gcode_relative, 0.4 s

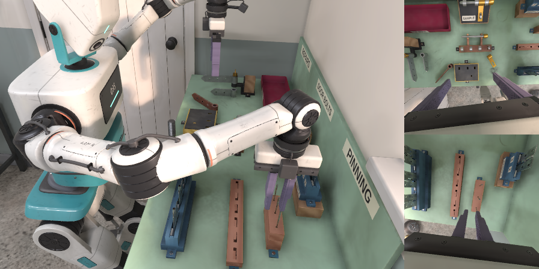R 580 -294 1007, -1 0 -100, 99 -11 -1, 23. L 449 232 1134, 0 0 -100, 0 -100 0, 128. Base. Camera 401 -770 1545, 1 81 -58, 100 0 2

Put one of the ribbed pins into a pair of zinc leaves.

T1 G91 G1 X13.6 Y0.0 Z-19.4
